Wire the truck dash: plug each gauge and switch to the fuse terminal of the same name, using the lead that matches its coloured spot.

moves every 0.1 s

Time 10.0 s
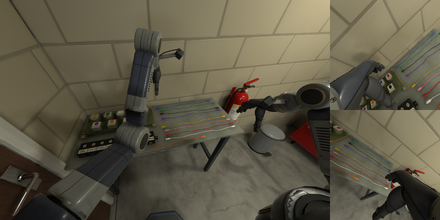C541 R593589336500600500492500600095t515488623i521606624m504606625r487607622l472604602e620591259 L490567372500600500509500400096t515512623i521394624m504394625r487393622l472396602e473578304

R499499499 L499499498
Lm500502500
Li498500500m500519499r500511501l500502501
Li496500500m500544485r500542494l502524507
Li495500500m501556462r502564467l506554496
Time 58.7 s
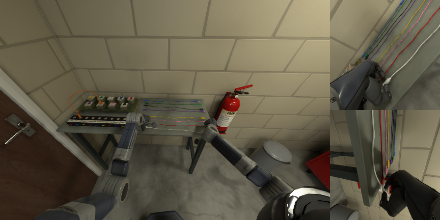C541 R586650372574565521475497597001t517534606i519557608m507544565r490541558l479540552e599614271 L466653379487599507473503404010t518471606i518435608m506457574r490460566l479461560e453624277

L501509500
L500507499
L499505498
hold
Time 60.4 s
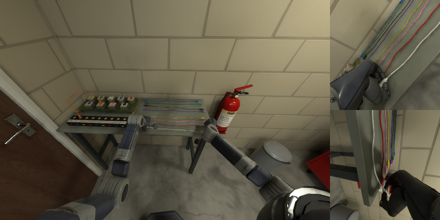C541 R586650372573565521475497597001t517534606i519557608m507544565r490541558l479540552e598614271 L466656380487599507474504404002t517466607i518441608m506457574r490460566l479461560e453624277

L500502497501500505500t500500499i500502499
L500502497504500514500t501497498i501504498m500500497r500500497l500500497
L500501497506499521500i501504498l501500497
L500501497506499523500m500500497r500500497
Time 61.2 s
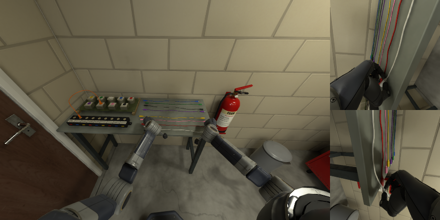C541 R586650372573565521475497597001t517534606i519557608m507544565r490541558l479540552e598614271 L465655379439577520473503404001t517466606i519443607m506457569r490460561l479460555e456625274

R498495499 L499498499505499519500
R496487499 L501491498503500509500m500500497r500499498l500499498
R492476498 L502480498
R488465497500500501500 L503470497
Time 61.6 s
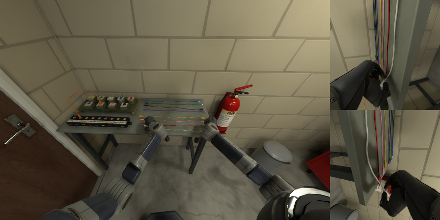C541 R584645372573565521475497597001t517534606i519557608m507544565r490541558l479540552e599613272 L466651379427565523473503404001t518466606i519443607m506457565r490459558l478459553e457625275

R483455495500500504500e504487515 L500460498500499498500t500496499i500504499m500499499r500499499
R476447493499500508500e503483521 L494452500500498494500
R470442492498500511500e499481527 L487445501501498491500
R467440492497500512500e496479532 L481443501501498490500
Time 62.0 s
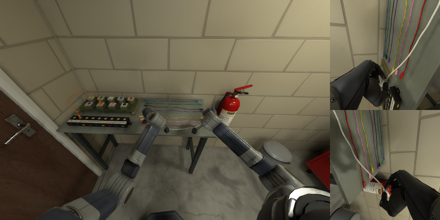C541 R574623370565573520476495597001t517534606i519557608m507544565r490541558l479540552e600607281 L464631379432570522475506403001t517466606i518443608m506456564r490459558l478459553e458622279

R462446491497499514500e491479534 L477442502500497488500
R454457489497499517500e484483533 L476442503500496486500
R447470487496500519500e477489530 L472451503501496483500
R441483486496500520500e472496526 L466468504501495478500
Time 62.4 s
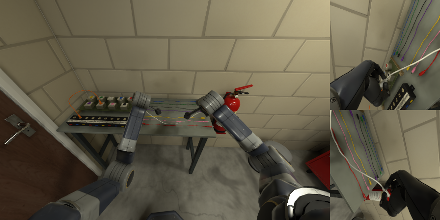C541 R554604365545588517476494597001t517534606i519557608m507544565r490541558l479540552e593600294 L454607381448583519482512402001t517466606i518443608m506456564r490458558l478459553e457615288

R439491486496500521500e470502520 L462481504501494475500
R441493486496500520500e470504516 L464488503501494475500
R447493487496500518500e473503513 L469491502501495478500
R455495489497499516500e477504509 L474494501501496481500
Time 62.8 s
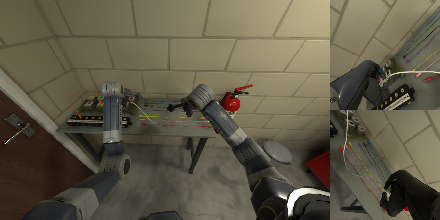C541 R528601359516598511477493597001t517534606i519557608m507544565r490541558l479540552e581601302 L440602382480596517496517402001t517466606i518443608m506456564r490458558l478459553e453610293

R464496491497500514500e481504506 L478495501501496484500
R471496492498500511500 L483496501500497488500
R481497495499500507500 L489497501500498492500
R492499497 L495498499
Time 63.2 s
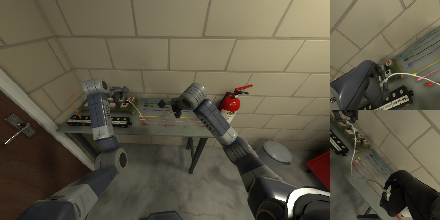C541 R514600356501600508478493597001t517534606i519557608m507544565r490541558l479540552e574602304 L434600383497598517503518402001t517466606i518443608m506456564r490458558l478459553e450607295

hold
hold
R501499499 L501500499
hold
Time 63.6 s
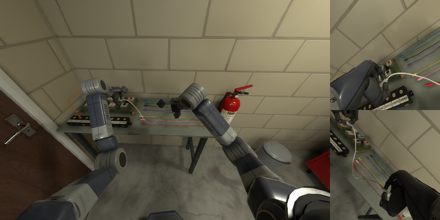C541 R513600356499600507478493597001t517534606i519557608m507544565r490541558l479540552e574602304 L433600383499598518504518402001t517466606i518443608m506456564r490458558l478459553e450607296

hold
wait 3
R501500499
L500499498
hold
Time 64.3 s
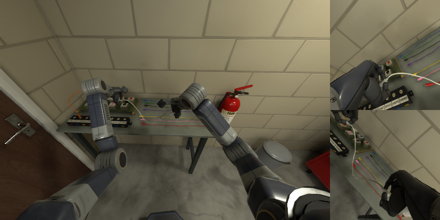C541 R514600356500600507478493597001t517534606i519557608m507544565r490541558l479540552e574602304 L433600383498598517504517402001t517466606i518443608m506456564r490458558l478459553e450607295

hold
hold
B501505497
B504513492
B508523486
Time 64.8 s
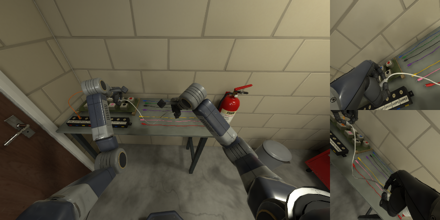C541 R513600356499600508478492597001t517534606i519557608m507544565r490541558l479540552e573602304 L433600383498598518504518402001t517466606i518443608m506456564r490458558l478459553e448607296

L496501500 B511532482
B513541477
B516547473
B518553469
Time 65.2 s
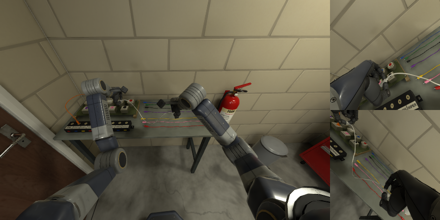C541 R513600356500600508478493597001t517534606i519557608m507544565r490541558l479540552e574602304 L433600383498598517504517402001t517466606i518443608m506456564r490458558l478459553e449607296

B520557467
B521560465
B522562464
B522563463
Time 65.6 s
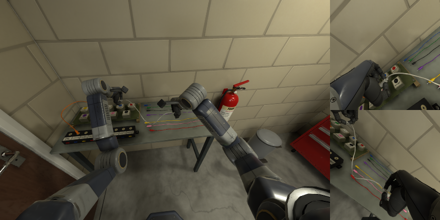C541 R514600356499600508478493597001t517534606i519557608m507544565r490541558l479540552e574602304 L433600383498598517504517402001t517466606i518443608m506456564r490458558l478459553e450607296

B521562464
B520559465
B519555468
B518550471
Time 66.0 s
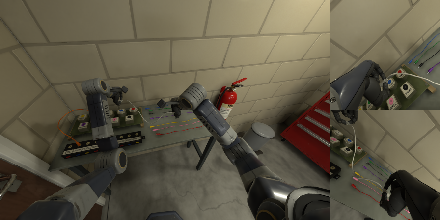C541 R514600356500600508478493597001t517534606i519557608m507544565r490541558l479540552e575602304 L433600383499598517504518402001t517466606i518443608m506456564r490458558l478459553e451607296

B515544474
B512537478
B509528483
B507519489
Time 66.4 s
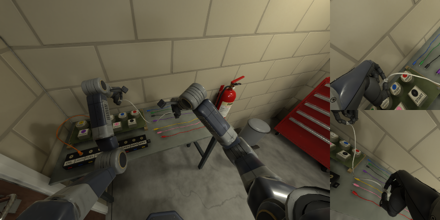C542 R514600356500600508478493597001t517534606i519557608m507544565r490541558l479540552e575602303 L434600383499598517504517402001t517466606i518443608m506456564r490458558l478459553e451607295

B503510494
hold
hold
hold
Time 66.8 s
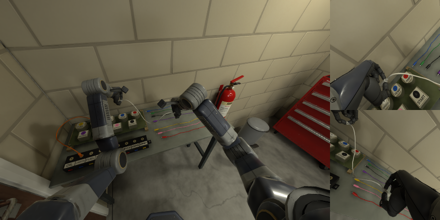C541 R514600356499600508478493597001t517534606i519557608m507544565r490541558l479540552e574602304 L433600383498598517504517402001t517466606i518443608m506456564r490458558l478459553e450607295

hold
hold
hold
hold
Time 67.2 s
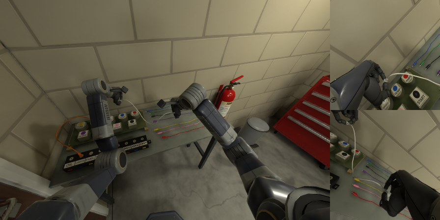C542 R514600356500600507478493597001t517534606i519557608m507544565r490541558l479540552e574602304 L433600383499598517504517402001t517466606i518443608m506456564r490458558l478459553e450607295

hold
R492500497499500503500 L497500499500499497500
R481501495499500507500 L492502501500499493500
R470503493498500511500 L487503502501498490500
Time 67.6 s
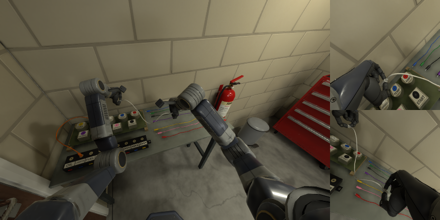C541 R509600355494600506479493597001t517534606i519557608m507544565r490541558l479540552e572603304 L431601384503598517506517402001t517466606i518443608m506456564r490458558l478459553e449607296

R462504492497500514500 L484503502501498487500
R454505490497500517500 L480505503501497483500
R447505488497500520500e479514493 L477506504501496481500
R444506488496500521500e479515491 L475507504501496479500
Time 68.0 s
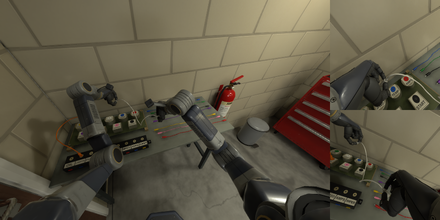C541 R489603351469595501480492598001t517534606i519557608m507544565r490541558l479540552e563609302 L424603386526595519514516402001t517466606i518443608m506456564r490458558l478459553e445605297

R443507488496500522500e478516489 L474508504501496477500
R443507487496500522500 L473508504501496477500
R443507487496499522500 L473509504501495478500
R443507488496499522500 L474509504502495477500
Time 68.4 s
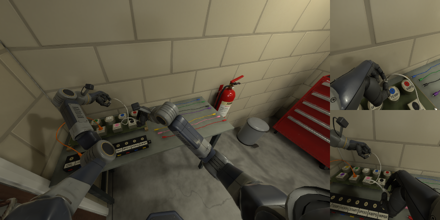C541 R462605345440580495482493598001t517534606i519557608m507544565r490541558l479540552e553616296 L413607388556580523525510404001t517466606i518443608m506456564r490458558l478459553e438601299

R445510488496500521500 L476511504501496478500
R454522490497501518500 L480519503501497482500
R466535492498501514500e494516478 L485528502501497486500
R483543495499500508500e502514480 L493533500
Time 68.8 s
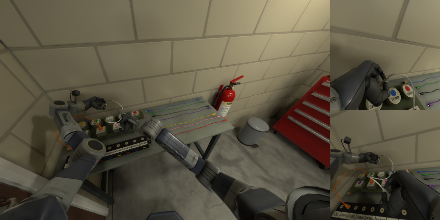C541 R440614341422561491484494599001t517534606i519557608m507544565r490541558l479540552e547623288 L405615390575560527532503405001t517466606i518443608m506456564r490458558l478459553e429598299

R496545499e505513481 L499531499500499498500
R502541500e505510484 L502528499
R503534499e504507489 L502523499
R502526500e503504493 L501517499
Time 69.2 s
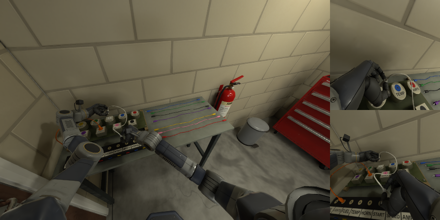C541 R439632341420559490484494598001t517534606i519557608m507544565r490541558l479540552e549627281 L404628390576558528533503406001t517466606i518443608m506456564r490458558l478459553e427601296

R501519500 L501513498
R501510499 L501506498
hold
L501498499
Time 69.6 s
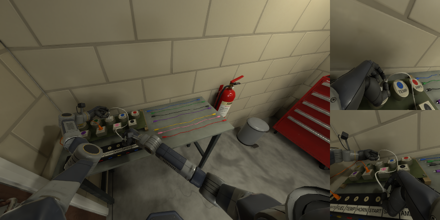C541 R439638341420559491484494598001t517534606i519557608m507544565r490541558l479540552e549628279 L404631390576558528533503406001t517466606i518443608m506456564r490458558l478459553e427601296

hold
hold
hold
hold
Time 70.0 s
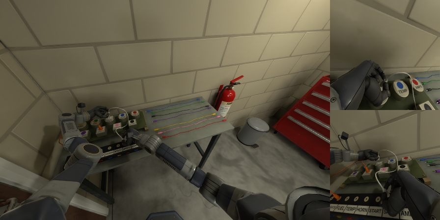C541 R439638341420559491484494598001t517534606i519557608m507544565r490541558l479540552e549628279 L404632390576558528533502406001t517466606i518443608m506456564r490458558l478459553e427601296

L502498499
hold
hold
hold
R501501499501500499500 L502501498
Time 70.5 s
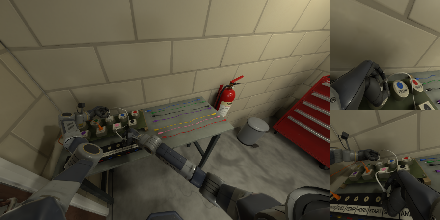C541 R439638341420559491484494598001t517534606i519557608m507544565r490541558l479540552e549628279 L404631391576558528533503406001t517466606i518443608m506456564r490458558l478459553e427601296

R502503500 L503503498501500500500
R502505499501500499500 L502504499
R501505499 L501504499
R501504499 L501503499
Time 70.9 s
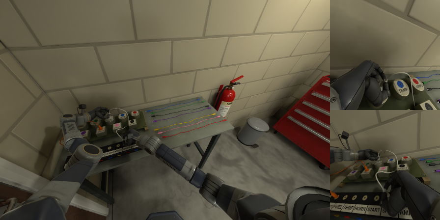C541 R439640341421561491484493598001t517534606i519557608m507544565r490541558l479540552e549628279 L405633390576558528533503406001t517466606i518443608m506456564r490458558l478459553e427602295

R501502499 L501503498
R503502499 L500501498
R504501500 L499500498
R505500500 L498499497
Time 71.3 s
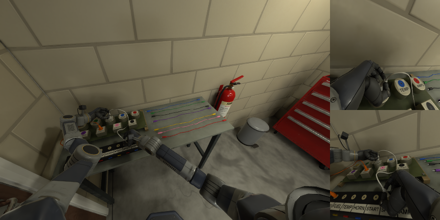C541 R440641341421561492484493598001t518534606i519557608m507544565r490541558l479540552e550629278 L404635390576558529533503406001t517466606i518443608m506456564r490458558l478459553e426602295

R505500500 L497499497
R504500500 L496499497
R504500500 L497500498
L499499498
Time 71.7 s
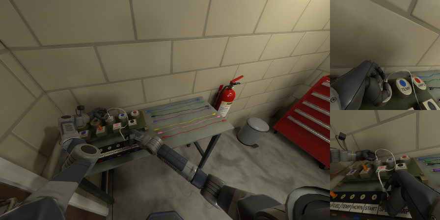C541 R441641342421561491484493598001t518534606i519557608m507544565r490541558l479540552e551629278 L402635390576558528533503406001t517466607i518443608m506456564r490458558l478459553e425601295

Ri500497499m500501500r500501500l500501500
hold
Rm500501501 L501499499
hold
